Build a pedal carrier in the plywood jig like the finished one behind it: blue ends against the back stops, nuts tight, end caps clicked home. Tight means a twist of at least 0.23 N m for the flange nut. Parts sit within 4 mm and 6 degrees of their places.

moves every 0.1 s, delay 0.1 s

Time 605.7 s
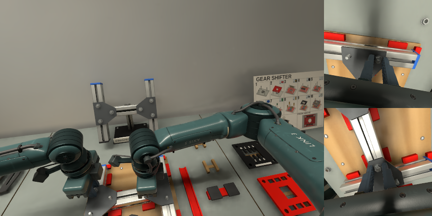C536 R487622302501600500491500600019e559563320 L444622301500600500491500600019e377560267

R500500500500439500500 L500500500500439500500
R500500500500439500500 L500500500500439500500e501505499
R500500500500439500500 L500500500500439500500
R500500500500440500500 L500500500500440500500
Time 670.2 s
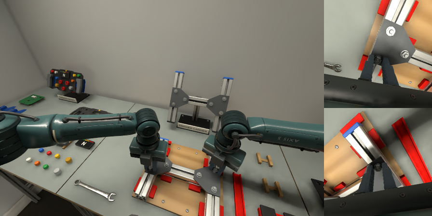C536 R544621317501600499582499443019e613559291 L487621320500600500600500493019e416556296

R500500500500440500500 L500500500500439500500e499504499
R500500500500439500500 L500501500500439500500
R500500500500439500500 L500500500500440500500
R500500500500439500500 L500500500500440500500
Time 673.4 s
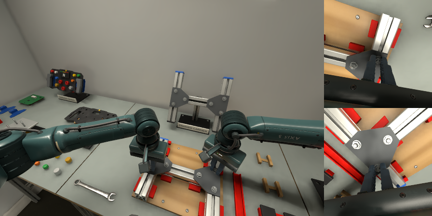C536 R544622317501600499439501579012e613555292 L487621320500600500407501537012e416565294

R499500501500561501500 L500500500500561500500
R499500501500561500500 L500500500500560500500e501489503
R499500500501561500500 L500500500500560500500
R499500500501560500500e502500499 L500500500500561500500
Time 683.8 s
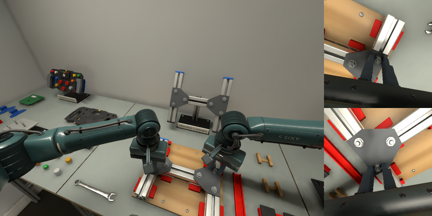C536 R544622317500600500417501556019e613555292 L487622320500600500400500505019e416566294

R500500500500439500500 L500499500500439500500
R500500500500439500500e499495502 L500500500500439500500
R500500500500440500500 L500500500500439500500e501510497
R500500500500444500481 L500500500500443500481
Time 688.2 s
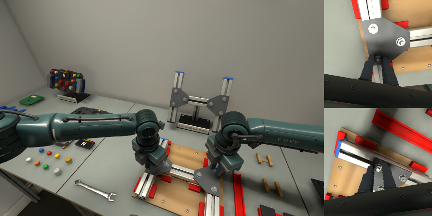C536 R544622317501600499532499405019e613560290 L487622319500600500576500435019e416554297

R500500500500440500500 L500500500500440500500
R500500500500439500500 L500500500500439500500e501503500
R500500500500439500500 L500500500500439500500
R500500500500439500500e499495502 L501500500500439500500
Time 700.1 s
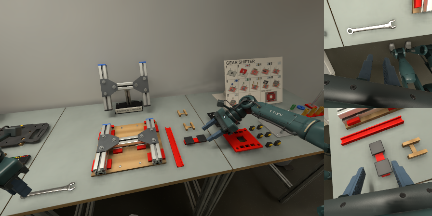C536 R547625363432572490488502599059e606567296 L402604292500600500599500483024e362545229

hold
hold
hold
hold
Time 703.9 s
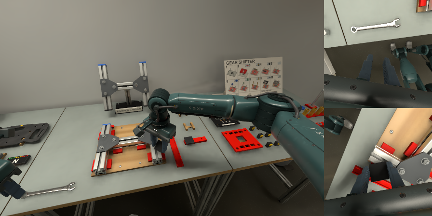C536 R492618337502600502416500554038e564557320 L400604292500600500599500483024e362545226

R443503470524475491500
R442503469525474493500
R441504468525474495500
R440504468526474498500
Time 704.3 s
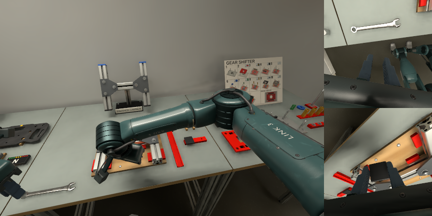C536 R468619325508592538402500520038e535554320 L400604292500600500599500483024e362545226

R443504469525475500500
R457509476519481502500
R473513485512488502500
R488510494505494501500
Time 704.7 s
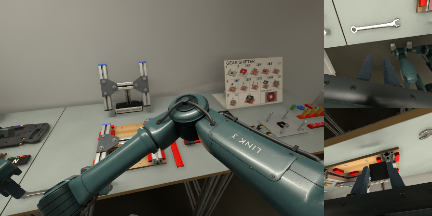C536 R445621313491574567401501486038e511553310 L400604292500600500599500483024e362545227

R496504498
hold
hold
hold
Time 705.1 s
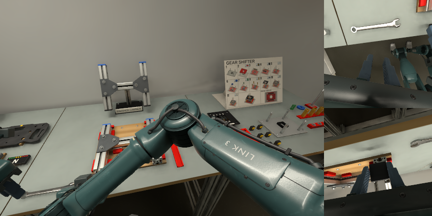C536 R442624311487570570402500481038e508555308 L400604292500600500599500483024e362545226

hold
R501501501
hold
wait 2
R496507508
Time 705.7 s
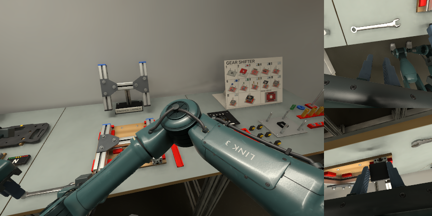C536 R442624311487571570402500481038e508555308 L400604292500600500599500483024e362545226

R493514515501499500500
R494517513
R497514507
R499509503
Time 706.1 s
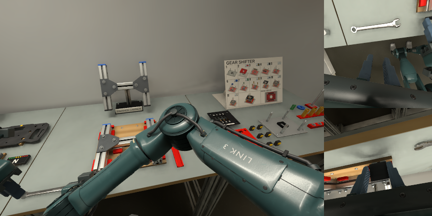C536 R440629315487570570402501480038e508557307 L400604292500600500599500483024e362545226

R499504502
hold
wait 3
R500500502
R500500504
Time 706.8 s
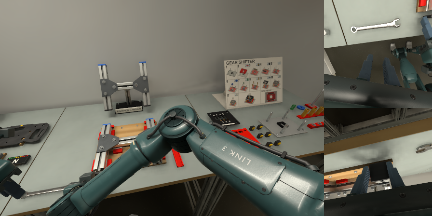C536 R440631316486570570402501480038e508558307 L400604292500600500599500483024e362545226

R499500504
R499500504
R499500506
R499500508500500501500
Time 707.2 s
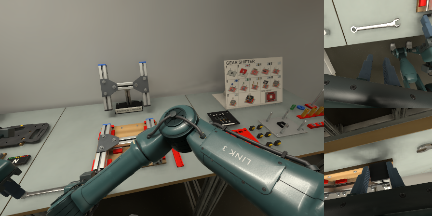C536 R439631317486570570402501480038e508558307 L400604292500600500599500483024e362545226

R499500505
hold
hold
hold
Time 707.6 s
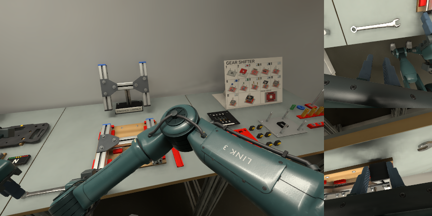C536 R439631319486571569402500480038e508558308 L400604292500600500599500483024e362545227

R499501507
R498502512
R498502517
R497503521
R497503522
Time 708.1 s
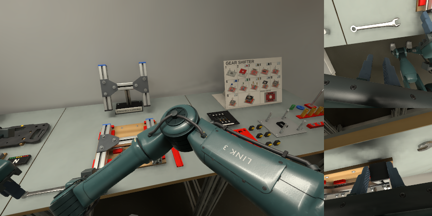C536 R439631320486571569402500480039e508558308 L400604292500600500599500483024e362545227

R497503520
R498502515
R499502508
R500501503
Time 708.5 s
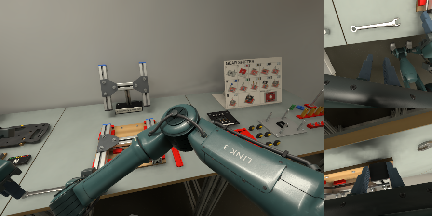C536 R439631320486572568402500480038e508558308 L400604292500600500599500483024e362545227

R501500500
R501500499
hold
hold
R501500499501500500517
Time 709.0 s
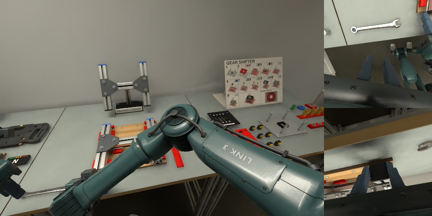C536 R439631319486571569402500480038e508558307 L400604292500600500599500483024e362545226

hold
hold
hold
R500500497
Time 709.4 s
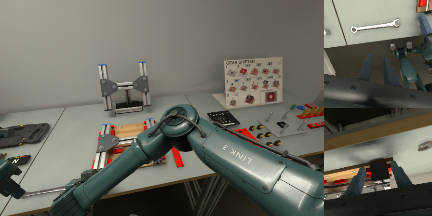C536 R439631319486570570402500480055e508558307 L400604292500600500599500483024e362545226

R502500491
R503493490499501500504
R503481495
R510467502496505499500
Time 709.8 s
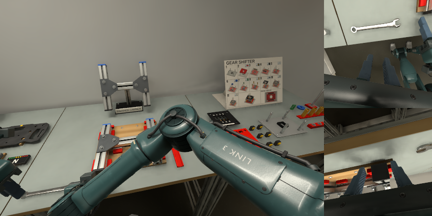C536 R440631316486570570402500480055e508557307 L400604292500600500599500483024e362545226

R522458507490510498500e523478517
R538461512483517499500e536483522
R551475516477523500500e549494524
R559491518473527501500
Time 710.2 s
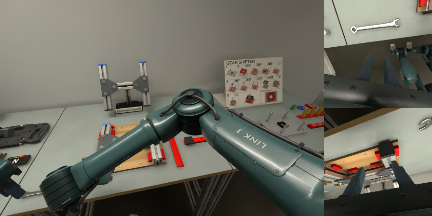C536 R449615319496579561400500494059e517549314 L400604292500600500599500483024e362545226

R561502519471528504500
R560508521472528507500 L500500500
R557510524474527509500
R554510526476527511500
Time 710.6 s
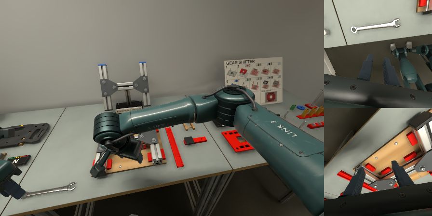C536 R470614325508595529404500528059e543553321 L400604292500600500599500483024e362545226

R552510528477526513500
R551509529479525516500
R550509531481525517500
R548509532483526519500
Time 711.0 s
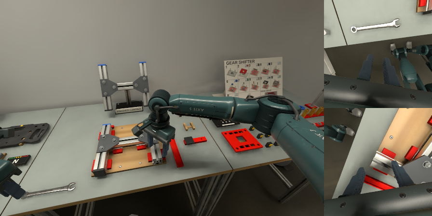C536 R495618337492599490425500566059e571560319 L400604292500600500599500483024e362545226

R547509533485526520500
R547509534487525522500
R547509535489525523500
R542508532492523521500
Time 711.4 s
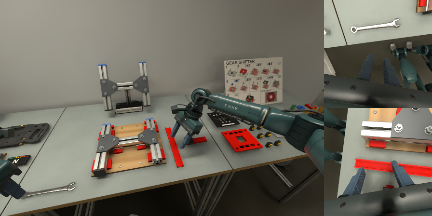C536 R515622351457588478454501589059e590566309 L400604292500600500599500483024e362545226

R533507525494518517500
R520504516497512511500
R509502507499505505500
hold
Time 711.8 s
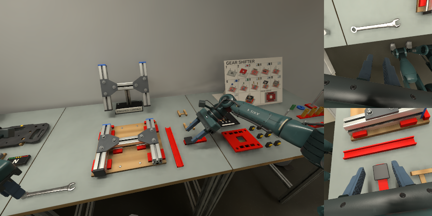C536 R530625362432572485480501598059e597572302 L400604292500600500599500483024e362545226

hold
hold
hold
R499500500
